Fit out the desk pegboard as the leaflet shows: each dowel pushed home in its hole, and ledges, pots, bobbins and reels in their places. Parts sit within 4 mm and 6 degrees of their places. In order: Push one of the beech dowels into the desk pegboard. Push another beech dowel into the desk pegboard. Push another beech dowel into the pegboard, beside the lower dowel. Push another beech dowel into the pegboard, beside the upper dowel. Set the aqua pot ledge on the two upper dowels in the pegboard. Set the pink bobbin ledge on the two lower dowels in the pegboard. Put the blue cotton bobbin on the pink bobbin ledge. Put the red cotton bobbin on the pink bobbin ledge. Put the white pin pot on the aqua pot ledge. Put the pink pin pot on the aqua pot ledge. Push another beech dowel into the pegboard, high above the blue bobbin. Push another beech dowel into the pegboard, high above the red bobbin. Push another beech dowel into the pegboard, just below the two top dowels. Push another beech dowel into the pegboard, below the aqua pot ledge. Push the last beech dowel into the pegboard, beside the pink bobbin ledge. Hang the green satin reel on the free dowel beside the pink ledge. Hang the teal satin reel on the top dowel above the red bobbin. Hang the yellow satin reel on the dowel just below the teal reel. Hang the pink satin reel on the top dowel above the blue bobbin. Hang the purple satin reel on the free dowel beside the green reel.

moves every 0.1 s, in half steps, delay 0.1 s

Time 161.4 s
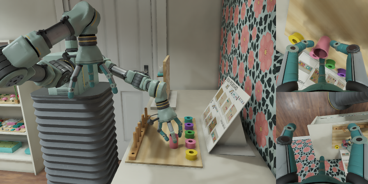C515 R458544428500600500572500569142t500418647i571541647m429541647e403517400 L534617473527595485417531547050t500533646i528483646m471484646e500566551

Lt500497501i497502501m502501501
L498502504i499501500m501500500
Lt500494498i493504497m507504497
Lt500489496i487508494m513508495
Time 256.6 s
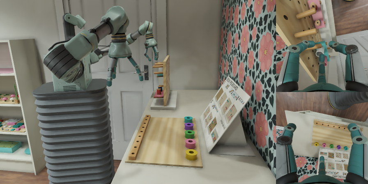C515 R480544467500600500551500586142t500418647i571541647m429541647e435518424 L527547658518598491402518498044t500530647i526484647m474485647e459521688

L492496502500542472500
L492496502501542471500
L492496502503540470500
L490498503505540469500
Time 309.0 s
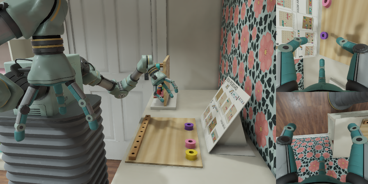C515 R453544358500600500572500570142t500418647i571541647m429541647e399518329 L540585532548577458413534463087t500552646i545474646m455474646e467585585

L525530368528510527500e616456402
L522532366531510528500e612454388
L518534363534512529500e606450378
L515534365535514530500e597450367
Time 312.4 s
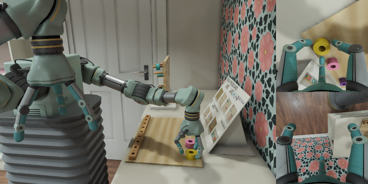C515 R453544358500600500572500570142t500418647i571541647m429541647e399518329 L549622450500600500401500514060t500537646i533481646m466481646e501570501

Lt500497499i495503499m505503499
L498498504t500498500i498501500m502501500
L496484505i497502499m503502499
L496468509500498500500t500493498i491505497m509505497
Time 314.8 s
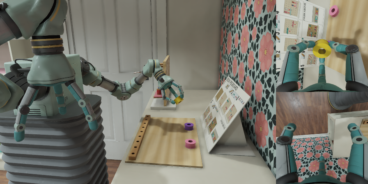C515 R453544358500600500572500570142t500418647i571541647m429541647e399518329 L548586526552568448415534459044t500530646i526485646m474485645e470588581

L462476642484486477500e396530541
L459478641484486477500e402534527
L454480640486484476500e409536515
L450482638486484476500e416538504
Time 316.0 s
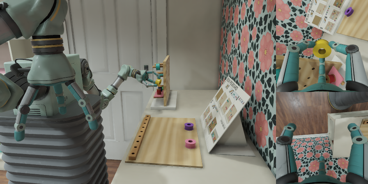C515 R453544358500600500572500570142t500418647i571541647m429541647e399518329 L526577594587526458450549429043t500530646i525485645m474485645e431604587

L447484630483470468500e498520478
L453482627481470469500e510514482
L463482625481472472500
L473480621481478476500
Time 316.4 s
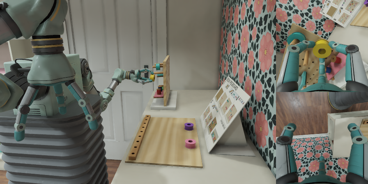C515 R453544358500600500572500570142t500418647i571541647m429541647e399518329 L519574613595509469469549418043t500530646i525485645m474485645e430607583

L484480605484484484500
L491480585486490492500
L497486553491494496500
L498490527
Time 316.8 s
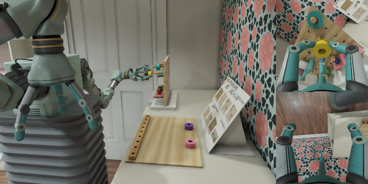C515 R453544358500600500572500570142t500418647i571541647m429541647e399518329 L516571632598496479482542411043t500530646i525485645m474485645e432604587

hold
hold
Li486507495m514508495
hold
hold
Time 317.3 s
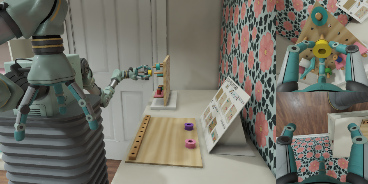C515 R453544358500600500572500570142t500418647i571541647m429541647e399518329 L516570635598495480483541410043t500530646i525485645m474485645e433602588

hold
L498500497
L500500496
hold
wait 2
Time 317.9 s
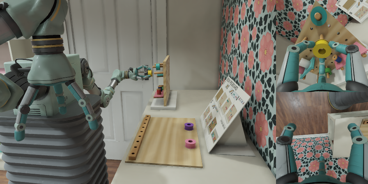C515 R453544358500600500572500570142t500418647i571541647m429541647e399518329 L517571634598495480483541410043t500529646i525485646m474485645e433602588

L502496499
L505496497
L513494494500502500500e518496499
L519494493
L528494492
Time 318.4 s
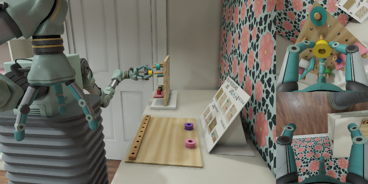C515 R453544358500600500572500570142t500418647i571541647m429541647e399518329 L518571634598495480483541410043t500529646i525485646m474485645e434602588

L533496492
L540494492
L543496490
L543494490
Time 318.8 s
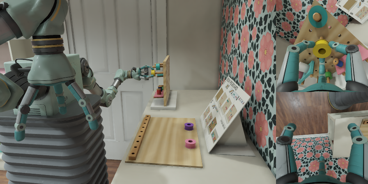C515 R453544358500600500572500570142t500418647i571541647m429541647e399518329 L523570632598496479482541410043t500529646i525485646m474485645e438601587

L543496490
L535496493
L526498493
L514498496
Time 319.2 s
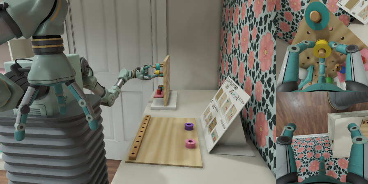C515 R453544358500600500572500570142t500418647i571541647m429541647e399518329 L530570631598495479482541410043t500529646i525485646m474485645e443600587

L505498497
hold
hold
Lt500491497i490506497m511506497
Lt500497499i496502499m504502499
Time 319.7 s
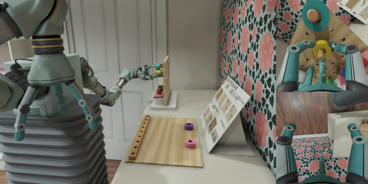C515 R453544358500600500572500570142t500418647i571541647m429541647e399518329 L533570630598495479482541410043t500529646i525485646m474485645e444600587

Lt500501500i501500500m499500500
L496498500t500502500i502499500m498499500
Lt500503500i502498500m497499500
Lt500504500i503498500m497498500
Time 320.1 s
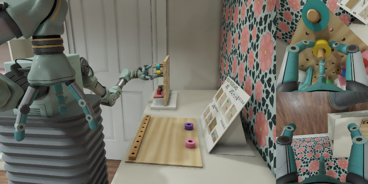C515 R453544358500600500572500570142t500418647i571541647m429541647e399518329 L532570630598495479483541410048t500532646i527484646m472484646e444600587

Lt500512500i511494500m490494500
Lt500518501i516491501m485491501
hold
Lt500509500m492495500
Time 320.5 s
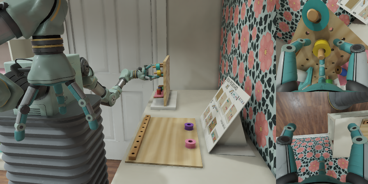C515 R453544358500600500572500570142t500418647i571541647m429541647e399518329 L532570631598495479483541410076t500546647i539477647m460477647e444600587

Li504498500
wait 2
L489496502
L479498503
L458498504e479508501
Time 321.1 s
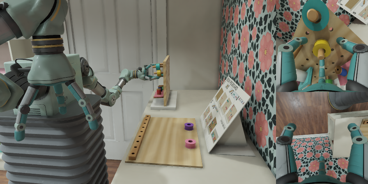C515 R453544358500600500572500570142t500418647i571541647m429541647e399518329 L532570631598495479482541410088t500552646i545474647m455474647e444600587

L438502502504500500500e467516496
L423504488511500498500
L419508470519500496500
L432510438527500495500
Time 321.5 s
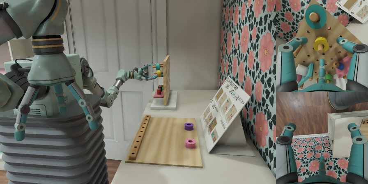C515 R453544358500600500572500570142t500418647i571541647m429541647e399518329 L524571631598496479483542411088t500552646i545474647m455474646e439602586

L453512410535502495500
L483510386535506500500e482550439
L509506375534510505500e493538450
L530504372530516515500e501520471
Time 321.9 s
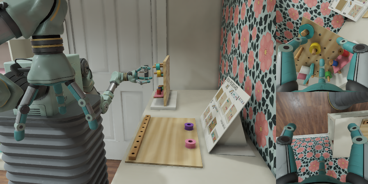C515 R453544358500600500572500570142t500418647i571541647m429541647e399518329 L515573619598497478484557420088t500552646i545474647m455474646e431611578

L543502374527520521500e502504496
L550500374524524528500e507488515
L555500374522526529500e517478527
L557502374520526530500e524470532
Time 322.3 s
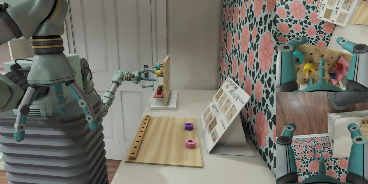C515 R453544358500600500572500570142t500418647i571541647m429541647e399518329 L521574598595511470470567432088t500552646i545474647m455474646e431613575

L559502373518524529500e535466535
L559504373516522530500e544462534
L559504373515520528500e555458532
L556506373515520528500e565454531
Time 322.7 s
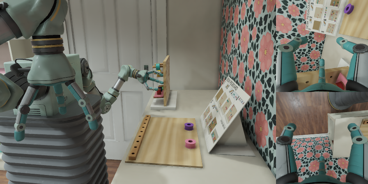C515 R453544358500600500572500570142t500418647i571541647m429541647e399518329 L530575579587528460452567443088t500552646i545474647m455474646e436608580

L556506373512518528500e574450526
L553508370512516528500e583446518
L550508370513514529500e592442510
L547512369513514529500e601442497
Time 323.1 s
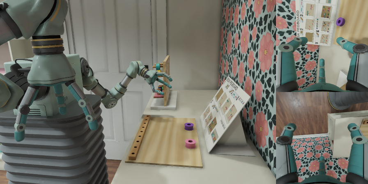C515 R453544358500600500572500570142t500418647i571541647m429541647e399518329 L539577558577545454436562455088t500552646i545474647m455474646e447601585

L544514368511512531500e606444483
L542518368512510532500e612448465
L536520366514508531500e614452450
L532524367517506532500e616454433
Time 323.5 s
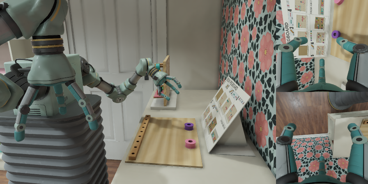C515 R453544358500600500572500570142t500418647i571541647m429541647e399518329 L547581533562563453422552465088t500552646i545474647m455474646e464592583

L526530365518506534500e612458419
L522534366522504536500e608456407
L518540368524502537500e601456397
L514546372527502537500e593456388
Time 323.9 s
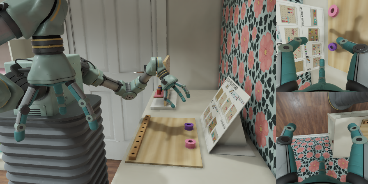C515 R453544358500600500572500570142t500418647i571541647m429541647e399518329 L552586511547578459412539472088t500552646i545474647m455474646e482584571

L509550380527500537500e583458382
L507556391529500536500e572460379
L506560401531500535500e559464378
L505564415532500534500e549466380
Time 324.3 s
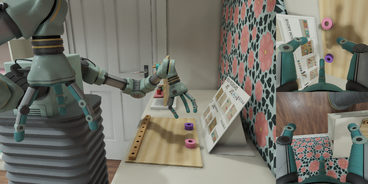C515 R453544358500600500572500570142t500418647i571541647m429541647e399518329 L553595491529591472405523478088t500552646i545474647m455474646e496577553

L503566428531500533500e539472379
L502568441529500529500
L501570451525500527500
L501564462521502520500
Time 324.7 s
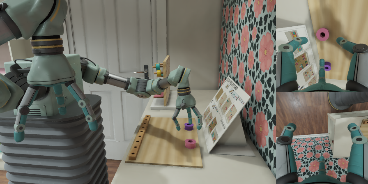C515 R453544358500600500572500570142t500418647i571541647m429541647e399518329 L554607479511599489402508481088t500552646i545474647m455474646e502572534

L501554474515502514500
L501534486510502508500
hold
L497504499
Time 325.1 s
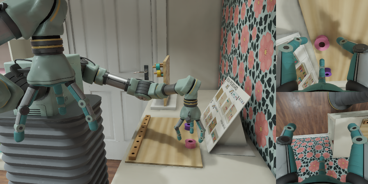C515 R453544358500600500572500570142t500418647i571541647m429541647e399518329 L554617473500600500402500482088t500552646i545474647m455474646e503572521

hold
hold
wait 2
L498496504
hold
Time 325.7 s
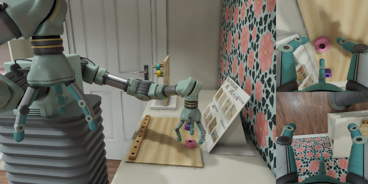C515 R453544358500600500572500570142t500418647i571541647m429541647e399518329 L554618473500600500402500482088t500552646i545474647m455474646e503572520

hold
L498508504t500491500i493504499m507504500
L498520504t500488500i490506499m510506500
L498530504t500488500i490506500m510506500
L498532504t500488500i490506500m510506500
